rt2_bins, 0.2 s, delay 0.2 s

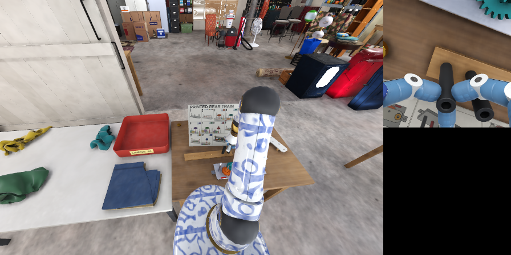R 461 -163 71, 0 -1 -100, 18 98 0, 13, tips 0 -15 131, 12 7 132, -12 7 132. Base. Camera 19 142 779, 67 -8 -73, -11 -99 0

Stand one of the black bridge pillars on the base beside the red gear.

0 128 128 144 127 127 127 255 128 128 128 128 128 128 128 128 128 128 128 128
